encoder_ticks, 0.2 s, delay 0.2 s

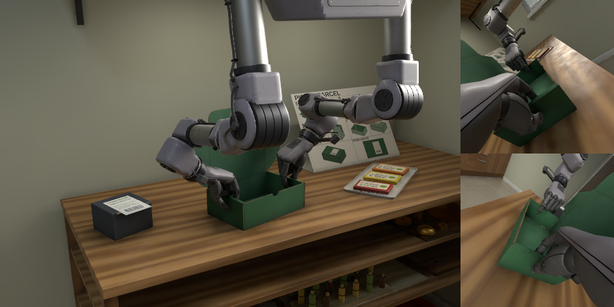R joints -17 -6 103 36 -83 -90, 270 -112 55, 2 8 -100, 11 99 9, 0, tips 14 48 124, 22 67 125, 5 45 63, -12 43 56, -28 40 51. L joints -21 3 103 54 -78 -92, 242 134 53, 4 -22 -97, -11 97 -23, 0, tips 15 -44 121, 22 -63 124, 5 -46 62, -12 -43 55, -28 -40 51. Torso joints 611. Base. Camera -748 745 525, 81 -52 -27, -54 -84 -3
1854,1975,3215,2456,1106,1026,0,14,48,124,22,67,125,5,45,63,-12,43,56,-28,40,51,1805,2082,3219,2659,1156,997,0,15,-44,121,22,-63,124,5,-46,62,-12,-43,55,-28,-40,51,611,0,0,2048

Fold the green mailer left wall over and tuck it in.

1855,1974,3207,2454,1108,1027,0,18,61,119,22,63,123,5,45,62,-12,43,56,-28,40,52,1809,1984,3225,2439,1134,1018,0,17,-56,116,21,-54,121,5,-45,63,-12,-43,55,-28,-40,51,609,0,0,2048
